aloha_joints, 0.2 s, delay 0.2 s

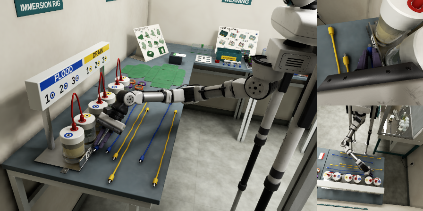R joints 32 61 -76 88 75 -58 136, 846 260 48, 27 66 -70, 96 -11 27, 14. Torso joints 687. Camera 484 960 668, 16 -86 -48, -97 -22 8
[0.552, 1.063, -1.321, 1.530, 1.312, -1.010, 2.377, 0.12, 0.687]

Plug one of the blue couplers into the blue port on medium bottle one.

[0.622, 1.065, -1.362, 1.706, 1.250, -1.037, 2.504, 0.00, 0.688]
